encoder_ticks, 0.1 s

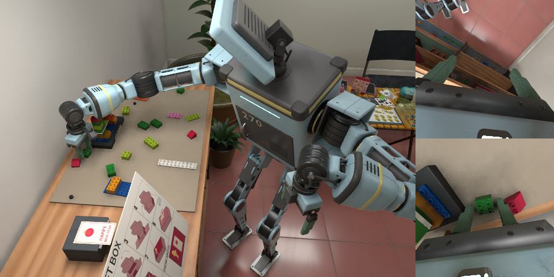R joints 92 47 -62 46 71 -90 56, 592 -530 27, 0 -1 -100, 87 49 -1, 47. L joints 120 71 -79 134 105 -101 36, 341 297 205, 0 -1 -100, 49 87 0, 110. Torso joints 444. Base. Camera 883 475 963, -52 -51 -68, -71 70 1
3093,2580,1345,2569,2852,1029,2690,47,3418,2855,1145,3573,3242,901,2454,110,444,0,0,2048

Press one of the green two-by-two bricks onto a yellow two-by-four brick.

3093,2580,1345,2569,2852,1029,2690,20,3418,2855,1145,3573,3242,901,2454,110,444,0,0,2048
